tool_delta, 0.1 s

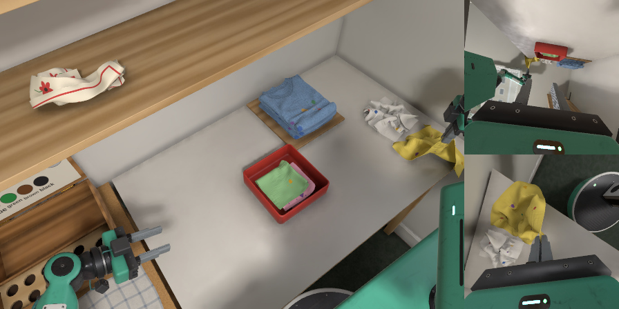R 580 780 585, -4 100 -1, -23 -2 -97, 2. L -219 730 277, 82 35 46, -50 0 87, 41. Base. Camera 938, -5 81 58, 100 7 0

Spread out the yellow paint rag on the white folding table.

R484492468499499503498 L500500500 B500500500
